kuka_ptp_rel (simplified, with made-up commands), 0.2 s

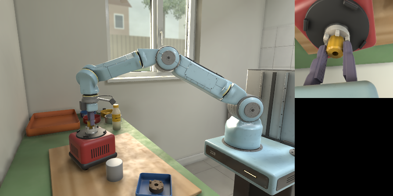R joints 26 54 9 55 -32 84 -49, 678 -257 1037, 0 0 -100, -11 99 0, 27. Torso joints 579. Base. Camera 787 510 1277, -43 -88 -18, -90 44 -1

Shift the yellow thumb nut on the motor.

PTP_REL {A1 -2.24, A2 0.68, A3 -4.96, A4 -1.79, A5 3.87, A6 0.71, A7 20.67}
GRIP(0.9)
